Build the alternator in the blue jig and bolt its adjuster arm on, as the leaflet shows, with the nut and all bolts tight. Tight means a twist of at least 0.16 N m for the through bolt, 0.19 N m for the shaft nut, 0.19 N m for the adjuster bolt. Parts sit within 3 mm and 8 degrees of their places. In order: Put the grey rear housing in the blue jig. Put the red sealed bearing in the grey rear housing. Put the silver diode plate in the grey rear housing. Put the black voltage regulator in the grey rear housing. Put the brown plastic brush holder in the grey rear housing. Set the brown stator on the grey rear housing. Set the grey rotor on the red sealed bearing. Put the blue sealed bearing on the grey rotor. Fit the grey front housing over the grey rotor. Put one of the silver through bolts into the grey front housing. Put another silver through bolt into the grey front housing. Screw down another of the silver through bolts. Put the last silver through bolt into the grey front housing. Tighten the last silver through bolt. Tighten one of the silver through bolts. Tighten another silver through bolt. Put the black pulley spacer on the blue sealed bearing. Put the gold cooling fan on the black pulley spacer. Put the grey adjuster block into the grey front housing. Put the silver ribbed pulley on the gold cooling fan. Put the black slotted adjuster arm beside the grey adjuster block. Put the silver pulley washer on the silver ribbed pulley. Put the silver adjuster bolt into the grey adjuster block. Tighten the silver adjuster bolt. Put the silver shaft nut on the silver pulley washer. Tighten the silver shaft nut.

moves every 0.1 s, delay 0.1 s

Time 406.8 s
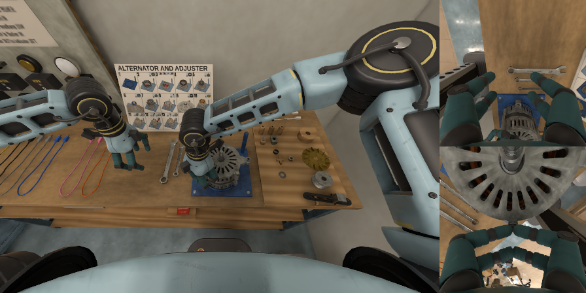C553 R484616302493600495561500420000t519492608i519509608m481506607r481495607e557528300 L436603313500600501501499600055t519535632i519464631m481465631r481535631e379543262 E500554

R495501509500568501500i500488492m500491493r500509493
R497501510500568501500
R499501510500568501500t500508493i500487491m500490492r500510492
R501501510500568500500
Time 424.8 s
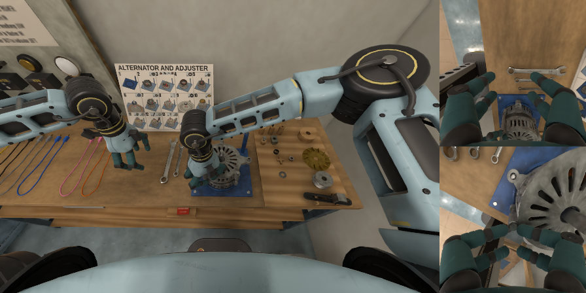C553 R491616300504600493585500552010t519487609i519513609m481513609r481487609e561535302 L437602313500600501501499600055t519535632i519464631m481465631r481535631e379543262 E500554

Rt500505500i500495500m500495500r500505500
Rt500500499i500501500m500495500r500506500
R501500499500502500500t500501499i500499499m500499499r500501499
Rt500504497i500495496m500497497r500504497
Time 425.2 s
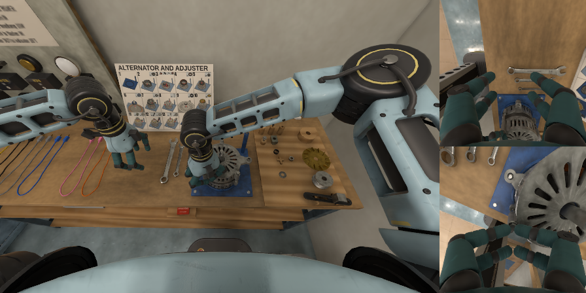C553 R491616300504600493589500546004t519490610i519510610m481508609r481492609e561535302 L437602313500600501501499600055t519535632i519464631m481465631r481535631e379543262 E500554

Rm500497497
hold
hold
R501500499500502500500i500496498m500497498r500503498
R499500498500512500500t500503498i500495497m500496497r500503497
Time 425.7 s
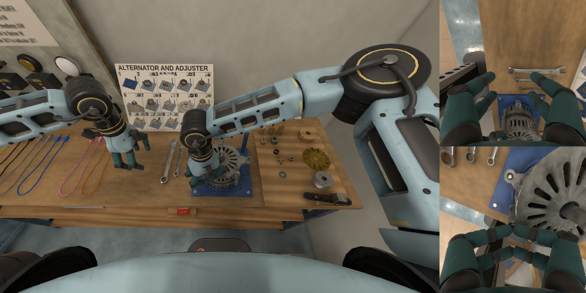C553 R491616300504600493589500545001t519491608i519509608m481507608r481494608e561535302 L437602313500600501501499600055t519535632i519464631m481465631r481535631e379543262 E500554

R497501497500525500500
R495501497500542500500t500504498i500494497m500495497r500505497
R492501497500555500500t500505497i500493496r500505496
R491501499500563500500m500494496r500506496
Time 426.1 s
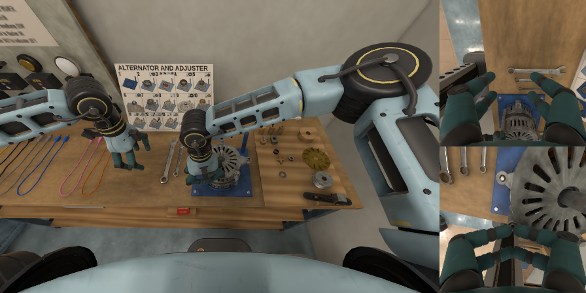C553 R489616300501600492599500516001t519491608i519508608m481506607r481494608e560534302 L437602313500600501501499600055t519535632i519464631m481465631r481535631e379543262 E500554

R490501500500566500500i500492495e495491498
R491501503499567500500e494488497
R491501504499567501500t500506496i500491494m500493495r500507495
R493501506500568501500
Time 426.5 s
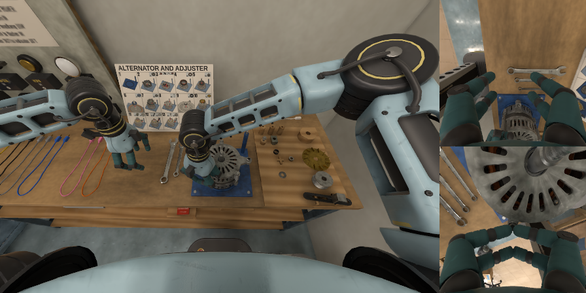C553 R486616301496600493583500445001t519492608i519508608m481506607r481495607e559532301 L437603313500600501501499600055t519535632i519464631m481465631r481535631e379543262 E500554

R494501508500568500500t500507496i500490493m500492494r500508494
R497501509500568500500
R499501509500566500500t500508495i500489492m500491493r500509493
R501501508500558500500i500488491r500510492
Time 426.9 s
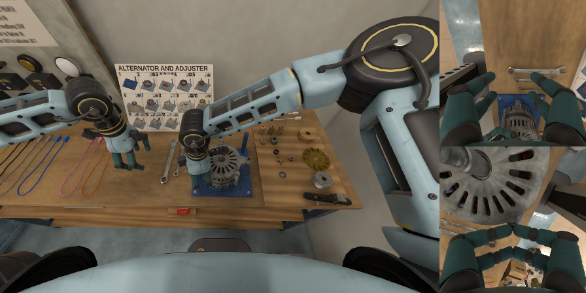C553 R484616304492600498522500402000t519492608i519508608m481506607r481495607e556527300 L437603313500600501501499600055t519535632i519464631m481465631r481535631e379543262 E500554

R502501507500548501500t500508494i500487491m500490492
R502501504500531501500
Rt500509494i500486490m500489491r500511491
R502501500501506500500
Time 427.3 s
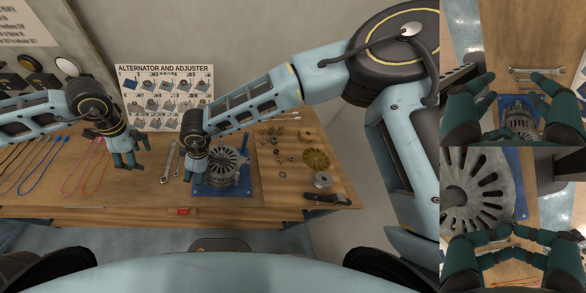C553 R484616306492600502472500404000t519492608i519508608m481505607r481495607e555523298 L437603313500600501501499600055t519535632i519464631m481465631r481535631e379543262 E500554

Rt500510493i500485488m500488490r500512490
hold
Rt500511492i500484487m500487489r500513489
R502501499500502500500
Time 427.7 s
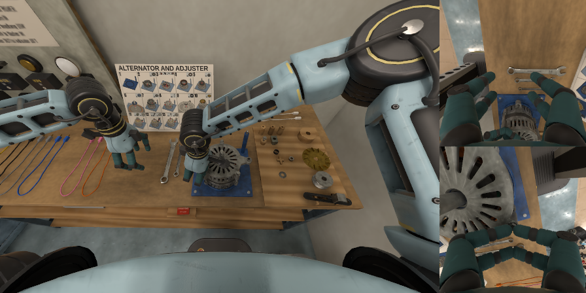C553 R484616306492600503469500405000t519492609i519508608m481505607r481495607e554523298 L437603313500600501501499600055t519535632i519464631m481465631r481535631e379543262 E500554

R502501500500505500500t500512491i500483486m500486488r500514488
R502501500500510501500
R502501501500515501500t500512490i500482484m500486487r500515486
R503501502500520501500
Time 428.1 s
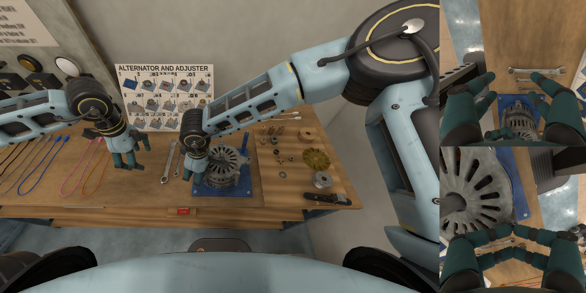C553 R484616307492600503462500407000t519492609i519508609m481505607r481495607e554522297 L437603313500600501501499600055t519535632i519464631m481465631r481535631e379543262 E500554

R503501502500522500500t500513489i500482483m500485485r500515485
R503501502501521500500
R503501501501517500500i500481482m500484485r500516484
R503501500501512500500
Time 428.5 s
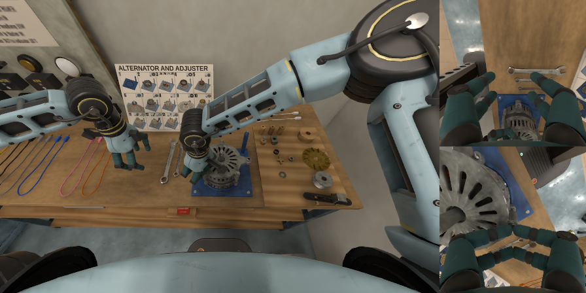C553 R485616308493600505442500419000t519492609i519508609m481505607r481495607e553521297 L437603313500600501501499600055t519535632i519464631m481465631r481535631e379543262 E500554

Rt500514488i500480481m500483484r500517483
hold
Rt500515487i500479479m500483482r500518482
hold
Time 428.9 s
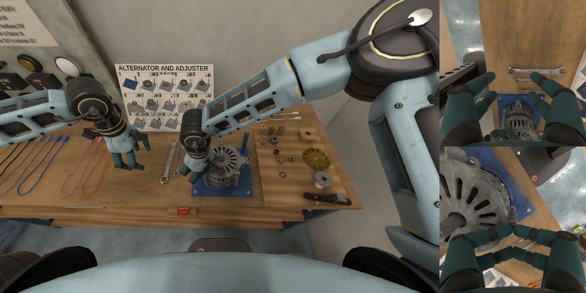C553 R485616308494600506436500424000t519492609i519508609m481505607r481496607e552520296 L437603313500600501501499600055t519535632i519464631m481465631r481535631e379543262 E500554

hold
R502501499500503501500
R502501500500507501500
R503501500500513500500
R504501501500518500500
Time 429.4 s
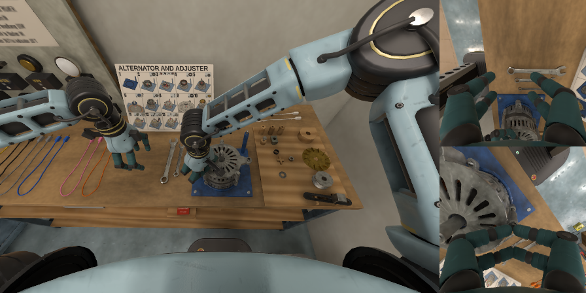C553 R485616308494600506432500427000t519492609i519508609m481505607r481496607e552519296 L437603313500600501501499600055t519535632i519464631m481465631r481535631e379543262 E500554

R504501501500522500500
R505501501501522500500
R504501500501519500500
R504501500500514500500
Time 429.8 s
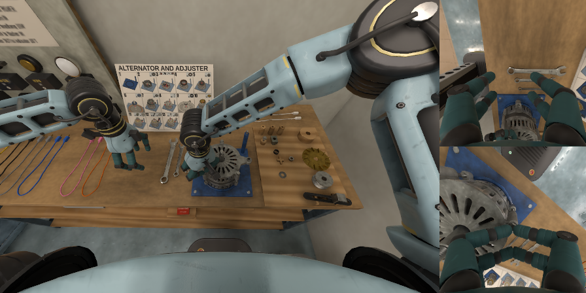C553 R486616309495600507417500444000t519492609i519508609m481505607r481496607e551518295 L437603313500600501501499600055t519535632i519464631m481465631r481535631e379543262 E500554

R503501499500509500500
hold
hold
hold
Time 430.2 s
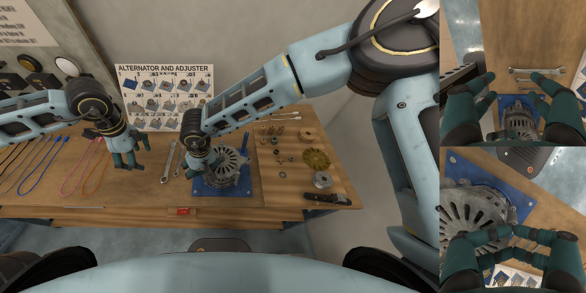C553 R486616309496600507412500453000t519492609i519508609m481505607r481496607e550517294 L437603313500600501501499600055t519535632i519464631m481465631r481535631e379543262 E500554

hold
Rt500508494i500488491m500490492r500510492
Rt500500499i500499500m500499500r500499500
Rt500498500i500502500m500502500r500498500
Rt500495500i500505500m500504499r500496499
Rm500504499r500497499
Rt500496500
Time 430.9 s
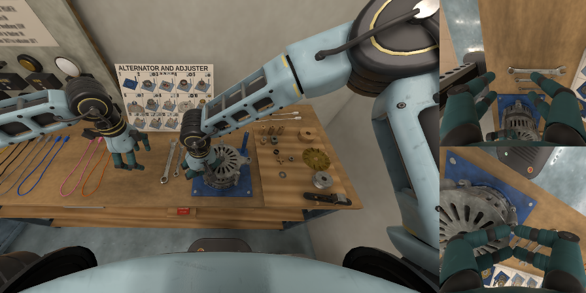C553 R486617309496600507411500454005t519489609i519510608m481508607r481492608e550517294 L437603313500600501501499600055t519535632i519464631m481465631r481535631e379543262 E500554

Rt500499500m500503500r500496500
Rm500503501r500496501
R500499499500494500500m500503502
R498498498500484500500
R496498497500467501500r500499501
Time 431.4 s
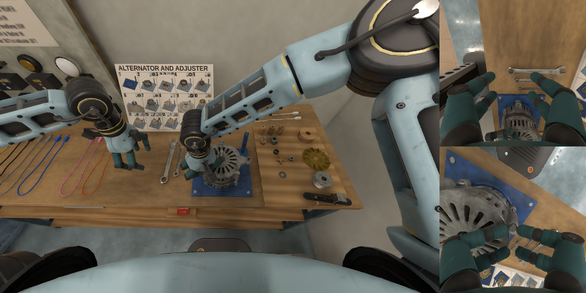C553 R486617309496600507412500452010t519487609i519513609m481512608r481488608e550517294 L437603313500600501501499600055t519535632i519464631m481465631r481535631e379543262 E500554

R494498494500450501500m500501501r500499501
R494499491500436501500
R496499489500429500500e510518509
R498500487500426500500
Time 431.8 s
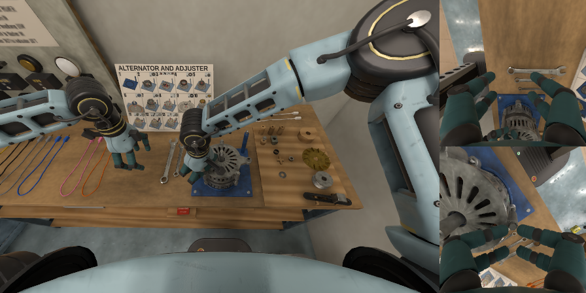C553 R484616308493600504445500417010t519487609i519513609m481513609r481487609e553521297 L437603313500600501501499600055t519535632i519464631m481465631r481535631e379543262 E500554

R500500486500426501500
R503500486500425501500
R506500488500426501500
R507500490500432501500
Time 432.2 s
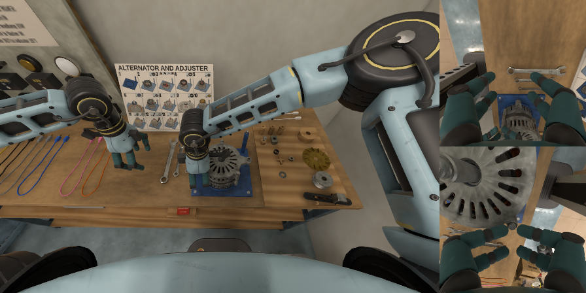C553 R484616303492600496536500407010t519487609i519513609m481513609r481487609e558528300 L437603313500600501501499600055t519535632i519464631m481465631r481535631e379543262 E500554

R507501493500445500500
R506501495500462500500
R504500497500479500500
hold
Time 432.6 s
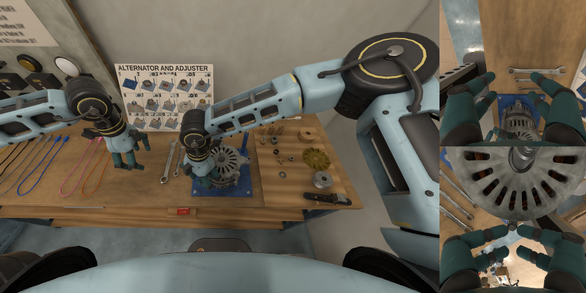C553 R486616301495600493580499440010t519487609i519513609m481513609r481487609e559532301 L437603313500600501501499600055t519535632i519464631m481465631r481535631e379543262 E500554

hold
R501500499
hold
R501500499501499500500t500504500i500495500m500495500r500505500
R501500499501494501500
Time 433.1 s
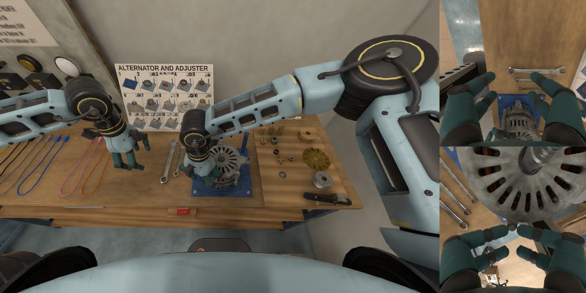C553 R486616301496600492585499447010t519487609i519513609m481513609r481487609e559532301 L437603313500600501501499600055t519535632i519464631m481465631r481535631e379543262 E500554

R502500498501489501500t500505500m500495500
R502500498500489501500t500501500m500495500r500505500
R502500498500493500500t500499500i500501500m500495500r500505500
Rt500502498i500496497m500496497r500503497
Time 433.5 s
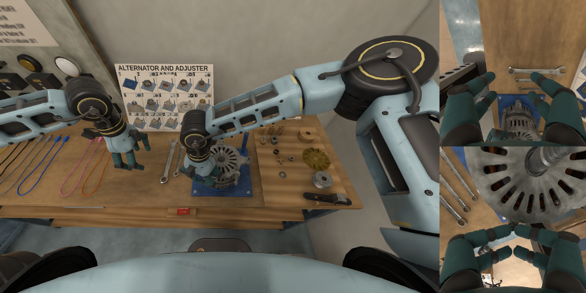C553 R486616301496600493589501454003t519491609i519510609m481508609r481492609e559532301 L437603313500600501501499600055t519535632i519464631m481465631r481535631e379543262 E500554

hold
Rt500503499r500502497
Ri500497499
Ri500496499m500497498
R501500499500501500500t500503499i500495498r500504498
R500501499500505500500m500496497
